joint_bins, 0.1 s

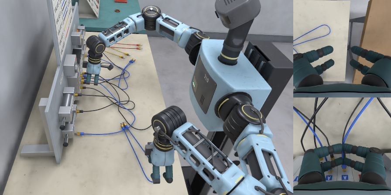R joints 103 53 -117 88 95 -69 -53, 542 -307 82, 11 -1 -99, 7 100 0, 0, tips 19 -4 109, 19 6 109, -19 6 108, -19 -3 109. L joints 98 85 -84 140 101 -98 -35, 317 276 191, 0 0 -100, 1 100 0, 35, tips 19 26 110, 19 -26 110, -19 -26 111, -19 26 110. Torso joints 686. Base. Camera 472 675 842, -17 -74 -65, -99 13 11

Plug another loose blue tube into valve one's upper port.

128 128 128 128 128 128 128 0 128 128 128 128 128 128 128 128 128 128 128 128 128 128 128 128 128 128 128 80 128 128 128 128 128 128 128 128 128 128 128 128 128 128 128 128
